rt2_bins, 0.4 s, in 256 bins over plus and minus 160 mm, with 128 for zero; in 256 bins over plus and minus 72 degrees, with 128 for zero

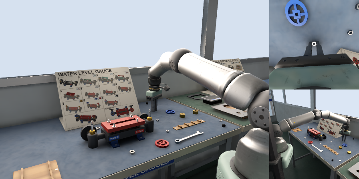R 341 -648 863, 0 0 -100, 51 86 0, 14. Camera 321 472 1262, 12 -96 -24, -99 -12 0

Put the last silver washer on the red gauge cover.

0 136 171 166 128 128 128 233
